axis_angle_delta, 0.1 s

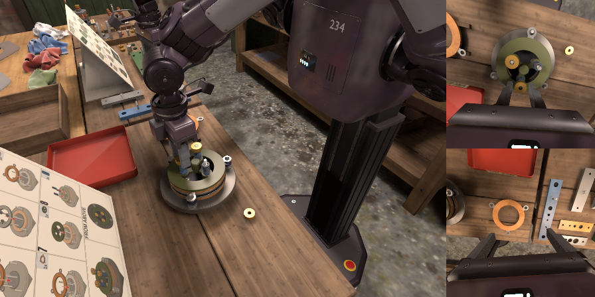R 426 -336 202, 0 1 -100, 19 -98 -1, 110. L 483 -18 128, 0 0 -100, -13 99 0, 34. Base. Camera 574 424 537, -30 -68 -66, -90 44 -5

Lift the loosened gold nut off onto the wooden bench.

right position: 0.0 0.0 0.0
left position: 0.1 0.0 -0.1; rotation: 0.01 0.00 1.00 12.0; gripper: 0.0
base: 0.0 0.0 0.0
